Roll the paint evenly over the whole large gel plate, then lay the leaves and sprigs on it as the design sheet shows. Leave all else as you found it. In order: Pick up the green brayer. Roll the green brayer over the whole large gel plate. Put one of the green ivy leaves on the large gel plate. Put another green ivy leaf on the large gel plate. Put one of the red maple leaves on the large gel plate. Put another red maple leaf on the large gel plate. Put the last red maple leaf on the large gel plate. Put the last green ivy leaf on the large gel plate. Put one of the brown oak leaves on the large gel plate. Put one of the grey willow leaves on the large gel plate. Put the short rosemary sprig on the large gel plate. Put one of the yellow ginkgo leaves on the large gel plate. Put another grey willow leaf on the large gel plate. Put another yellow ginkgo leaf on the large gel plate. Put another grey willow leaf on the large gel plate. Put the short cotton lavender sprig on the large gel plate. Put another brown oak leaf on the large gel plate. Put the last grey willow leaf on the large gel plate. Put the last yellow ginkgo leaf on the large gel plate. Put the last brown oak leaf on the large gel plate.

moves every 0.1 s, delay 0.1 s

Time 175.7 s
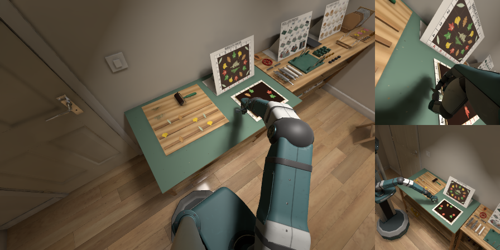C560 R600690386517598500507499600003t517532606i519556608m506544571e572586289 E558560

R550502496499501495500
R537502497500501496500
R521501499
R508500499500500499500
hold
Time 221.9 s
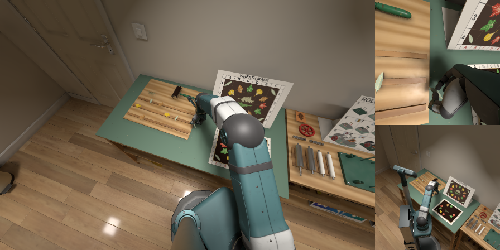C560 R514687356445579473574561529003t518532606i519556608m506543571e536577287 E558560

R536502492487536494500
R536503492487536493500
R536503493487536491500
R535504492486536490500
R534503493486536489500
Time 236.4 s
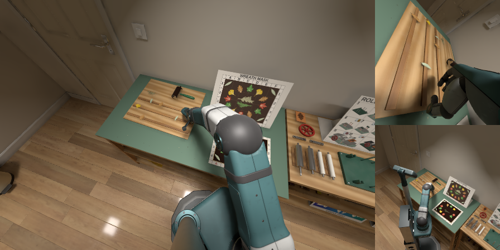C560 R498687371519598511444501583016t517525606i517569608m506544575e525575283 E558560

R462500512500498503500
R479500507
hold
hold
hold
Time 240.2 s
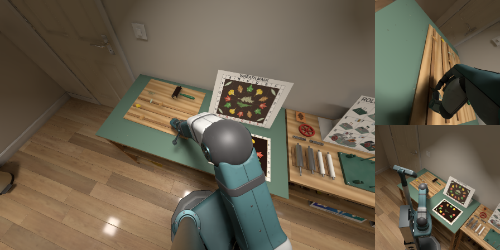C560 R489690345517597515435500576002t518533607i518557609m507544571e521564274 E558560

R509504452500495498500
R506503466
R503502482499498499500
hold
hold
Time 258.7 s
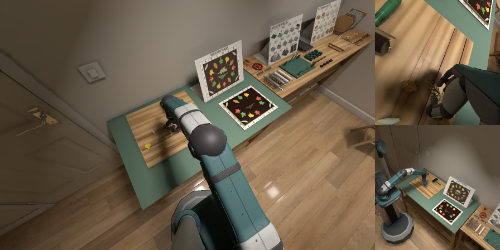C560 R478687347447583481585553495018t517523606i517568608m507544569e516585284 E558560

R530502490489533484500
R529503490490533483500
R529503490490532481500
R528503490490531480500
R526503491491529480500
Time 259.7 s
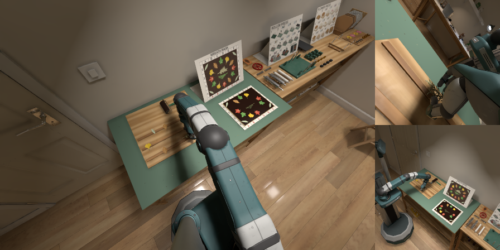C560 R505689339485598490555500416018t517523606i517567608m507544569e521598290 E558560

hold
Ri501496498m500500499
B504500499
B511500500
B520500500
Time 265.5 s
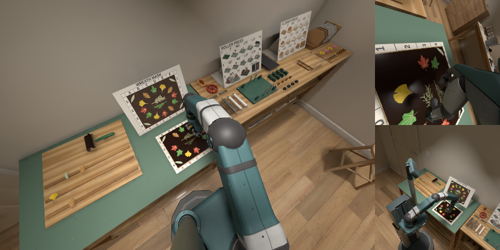C560 R510688343454588493578537449025t517519606i516575607m507543574e530579287 E558560

R509502504507483509500
R505501502504491504500
hold
R499500499500500500500
R499500499
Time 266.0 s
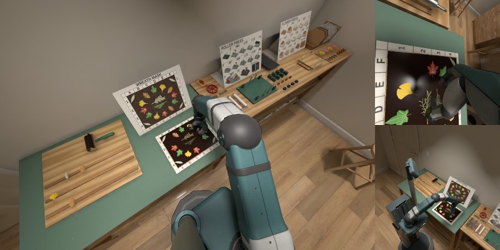C560 R513688345446584490582549469025t517519606i516575607m507543574e533576286 E558560

B499500500
B490500501
B476500502
B462500503
B459500503
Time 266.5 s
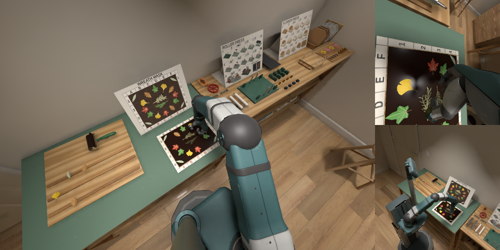C560 R513688344446583489581549469025t517519606i516575607m507543574e532576285 E558560

B466500502
B482500501
B495500503
B502500509
B502500518
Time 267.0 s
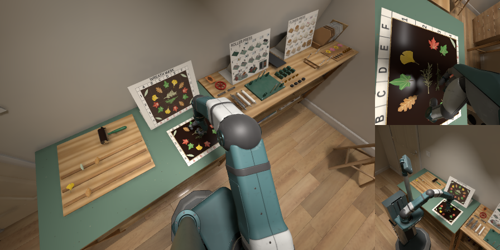C560 R513688344446584490582549469025t517519606i516575607m507543574e533576286 E558560

B502500527
B503500535
R499500500 B504500542
B505500549
B506500556
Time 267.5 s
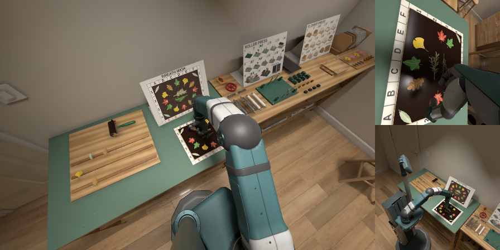C560 R513688344446584490582549469025t517519606i516575607m507543574e531576286 E558560

B506500562
B506500568
R499500499 B506500572
B507500577
B508501580
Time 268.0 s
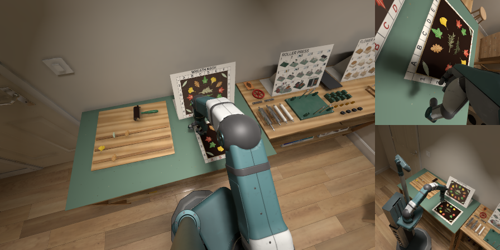C560 R513688344446584490582549469025t517519606i516575607m507543574e530576286 E558560

R500499500 B508501583
B508501585
B508501586
B508501586
R500500500 B508501585
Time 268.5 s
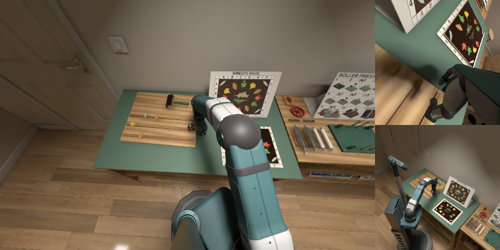C560 R513688344446584490582548469025t517519606i516575607m507543574e532576286 E558560

B507501584
B507501582
B507501579
B507501575
R501500500 B507501570
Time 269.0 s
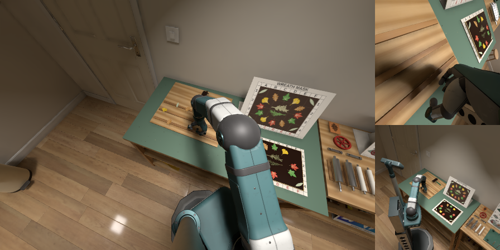C560 R512688344446584490582548469025t517519606i516575607m507543574e530576286 E558560

B506501565
B505500559
B505500554
R501500500 B505500547
R502500500 B504500540
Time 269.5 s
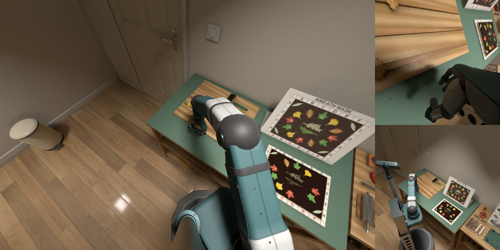C560 R512688344446584490582548469025t517519606i516575607m507543574e532576286 E558560

B502500532
B502500524
B501500515
R502500500 B501500507
hold
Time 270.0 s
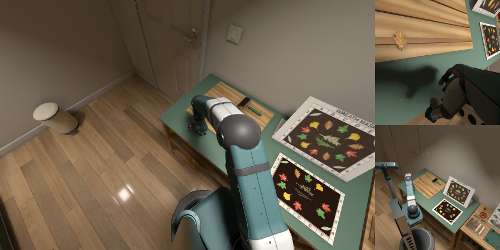C560 R513688344446584490582549469025t517519606i516575607m507543574e532576286 E558560

R501499500
hold
hold
R508499506503494503500
R517498513506487506500
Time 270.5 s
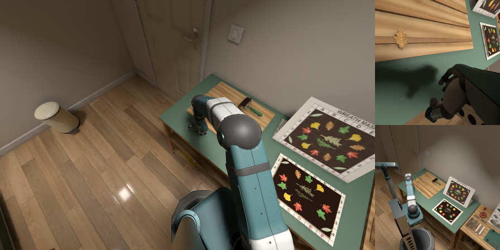C560 R513688345446583490582549470025t517519606i516575607m507543574e533576286 E558560

R527496522511480508500
R533495528514473508500
R536495530516469507500
R536496531517468504500
R535496531518468501500
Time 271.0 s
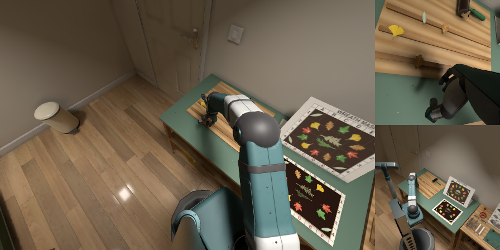C560 R531686359443580481576560525025t517519606i516575607m507543574e544574286 E558560

R534497530517468498500
R533498529517468495500
R533499529517468493500
R532500528517468490500
R531500527516469488500
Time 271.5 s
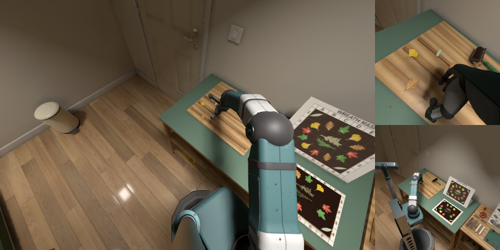C560 R547685372461589477553542574025t517519606i516575607m507543574e551576287 E558560

R531502527515470486500
R531503526515471484500
R530504525514471482500
R528504524513473481500
R523504519511479484500
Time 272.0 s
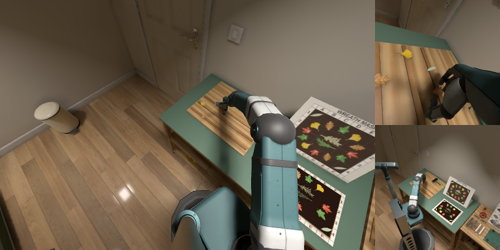C560 R566687388502600492507508599025t517519606i516575607m507543574e558583290 E558560

R516503513508486488500
R508501507505492493500
hold
hold
hold
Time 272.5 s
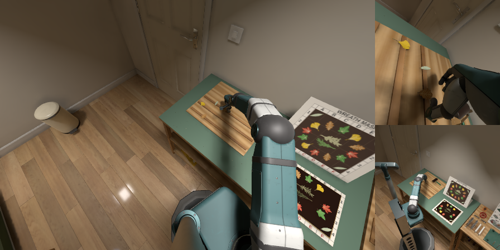C560 R571688392514599501494500600025t517519606i516575607m507543574e559585291 E558560

hold
hold
hold
R500500499
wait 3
R498512501500501501500
R497522501
R497524501
R499516501t500504500i500495500
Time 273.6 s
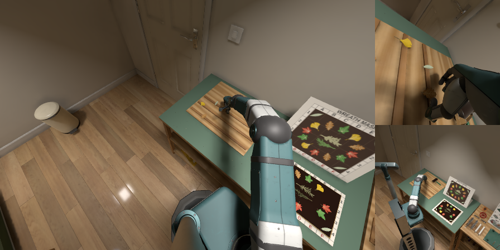C560 R570692392513599501495500600025t517519606i516575607m507543574e559588292 E558560

R500508500500500500500
hold
Rt500502500i500495500
hold
Rt501503500i501495500
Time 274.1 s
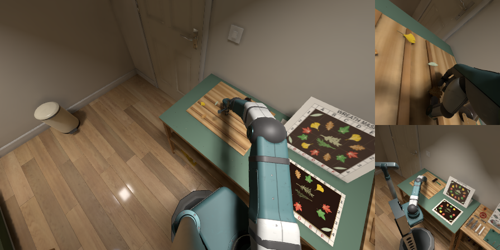C560 R570697392513599500495500600017t517523606i517568607m507543574e559591293 E558560

Rt501503500i501495500
Rt501503500i501495500
Rt500500499i500499499
Rm500500499
Ri500500499m500500498
hold
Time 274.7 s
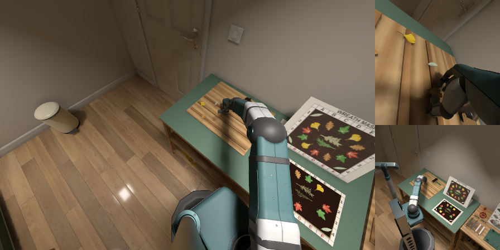C560 R570697392513599500495500600015t517524606i518565608m507543574e559591293 E558560

hold
R500501500i500499500m500500499
hold
R500501500
hold
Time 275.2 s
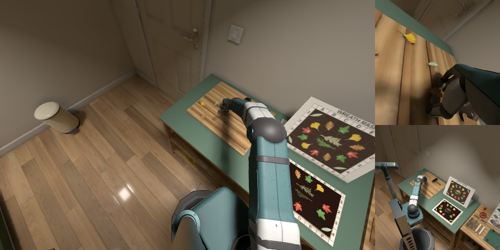C560 R570697392513599501495500600015t517524606i518565608m507544571e559591293 E558560

hold
R503490496
R508481489500501500500
R520482474500501498500i500498499
R532491458499502497500
R539496449499503497500
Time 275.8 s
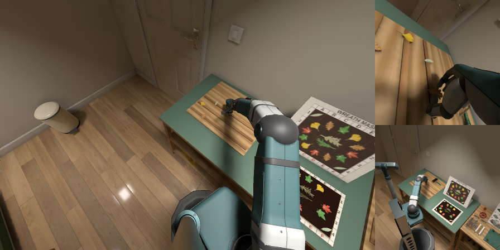C560 R575691384515599501496500600015t517524606i517565608m507544571e561584290 E558560

R541497447498503496500
R541498447498503496500
R542498447498504496500
R543497447498505496500
R543497446498505496500
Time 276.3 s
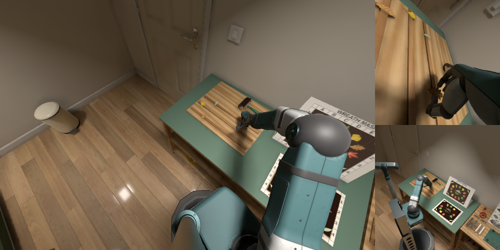C560 R596690357522598498503502600015t517524606i517565607m507543571e570568279 E558560

R543498446498506496500
R543498447497506497500
R543498447497507497500
R543499447497507497500
R544500446497508496500
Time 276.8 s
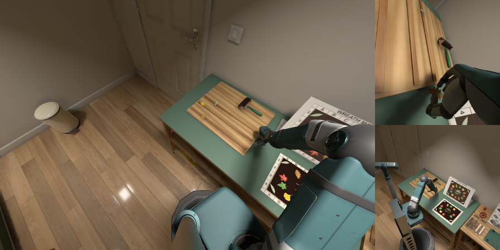C560 R618688327527596491515505599015t517524606i517565607m507543571e581558266 E558560

R544500446497508496500
R544500445497509497500
R544500446497509497500
R544500446497509497500
R544501445496510497500
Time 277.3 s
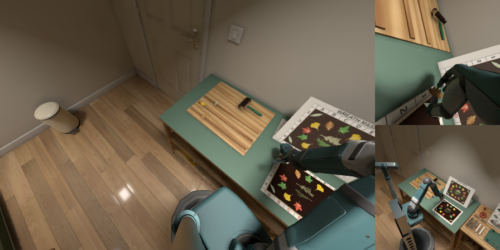C560 R638688302530594483529508595015t517524606i517565607m507543571e590556257 E558560

R544502445496510497500
R544502445496510497500
R544501445496510498500
R544501445496509498500
R544502445496509498500
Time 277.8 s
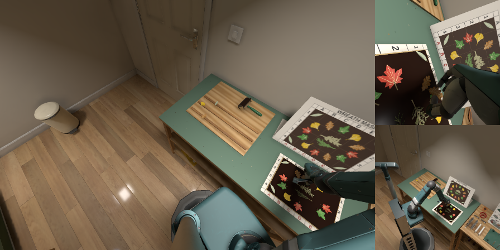C560 R659689274530591472546512588015t517524606i517565607m507543571e600556244 E558560

R542502447496509498500
R534501456497507498500
R525500468497505499500
R514500482
R506500492
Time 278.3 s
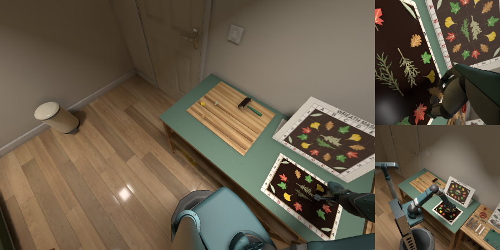C560 R675689253528589464556516581015t517524606i517565607m507543571e608558234 E558560

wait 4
R501500500
hold
hold
R500500501
hold
hold
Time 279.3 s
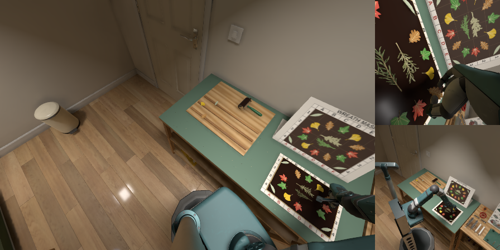C560 R676689252528589463556516581015t517524606i517565607m507543571e609559233 E558560

R500506500500499499500
R499512501499498498500
R499513501
R500510500i500499500
R500505500
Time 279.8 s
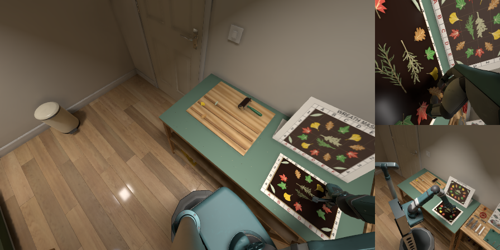C560 R676694252530588463555516582015t517524606i517565607m507544571e611561233 E558560

Rt500499500i500501500
Rt500496500i500503500
R500500500t499495501i499505500
Rt499498500i499507500m500500501
Rm500500502
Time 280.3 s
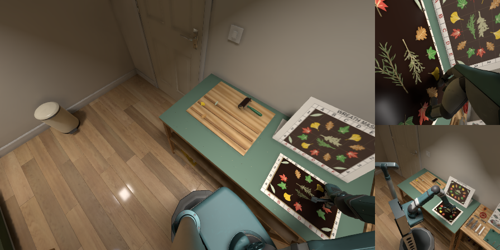C560 R676695252530588463555515582021t517520606i517569608m507544571e612562234 E558560

hold
Rm500500502
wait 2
R496491505500499500500t500501500i500499499
R490484513501498500500m500500498
R477486528502495501500i500499500m499500500
